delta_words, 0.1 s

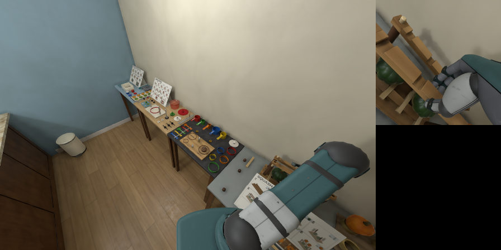R 720 783 358, 2 98 -22, 71 14 69, 19, tips 16 28 124, 24 62 126, 6 61 126. Base. Camera 1033, 0 68 73, 100 0 0

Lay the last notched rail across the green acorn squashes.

R down 3 away 1 close 15t502524492i498488496m500487494 B500500500
